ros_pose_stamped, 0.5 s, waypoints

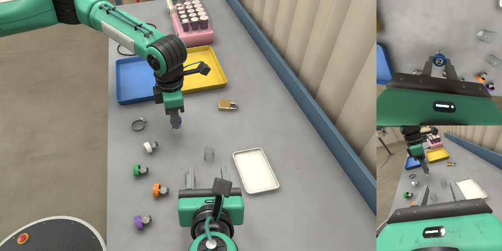R 679 -133 133, 23 93 -30, 97 -24 0, 56. L 653 102 69, -1 0 -100, -7 -100 0, 31. Camera 591 -436 619, 12 67 -73, 97 -24 -6
right_pose: {position: {x: 0.6787, y: -0.1328, z: 0.1333}, orientation: {x: -0.633, y: -0.499, z: -0.466, w: 0.365}}
right_gripper: {position: 0.0556}
left_pose: {position: {x: 0.6527, y: 0.1024, z: 0.0690}, orientation: {x: -0.999, y: 0.036, z: 0.006, w: 0.001}}
left_gripper: {position: 0.0308}

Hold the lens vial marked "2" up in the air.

right_pose: {position: {x: 0.6785, y: -0.1333, z: 0.1335}, orientation: {x: -0.633, y: -0.500, z: -0.466, w: 0.364}}
left_pose: {position: {x: 0.6614, y: 0.0522, z: 0.1296}, orientation: {x: -0.988, y: 0.157, z: 0.006, w: -0.001}}
left_gripper: {position: 0.0182}
